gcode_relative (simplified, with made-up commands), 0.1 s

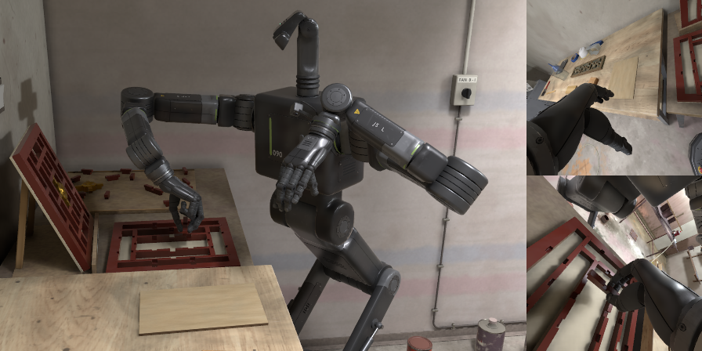R 379 -88 917, 14 12 -98, -80 60 -5, 7, tips 15 36 124, 23 59 126, 6 59 125, -10 43 56, -22 42 51. L 338 255 1080, 0 0 -100, -100 0 0, 96, tips 15 12 123, 21 -106 124, 4 -106 125, -13 -107 122, -28 -104 102. Base. Camera 1240 1021 1497, -69 -66 -30, -70 72 2

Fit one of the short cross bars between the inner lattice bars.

T1 G91 G1 X-0.1 Y3.4 Z-7.1 A0.0 B0.0 C0.0 S0.0
T1 M100 (thumb) 0.0 -2.0 1.7
T2 G91 G1 X0.1 Y0.4 Z-0.1 A-0.1 B0.1 C0.0 S96.0
